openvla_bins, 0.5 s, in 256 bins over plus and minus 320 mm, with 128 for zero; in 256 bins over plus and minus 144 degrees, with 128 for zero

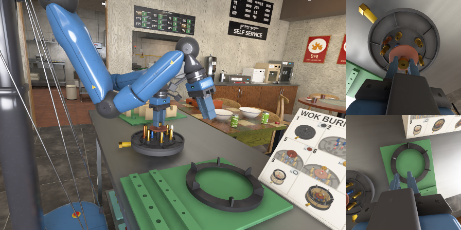R 121 -1 675, 34 91 22, 42 6 -91, 22. L -65 37 927, -7 96 26, 58 -17 80, 29. Base. Camera 1226, 7 -96 -27

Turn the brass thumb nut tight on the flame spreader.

128 128 128 128 128 128 60 128 128 128 126 165 138 66 128 128 128
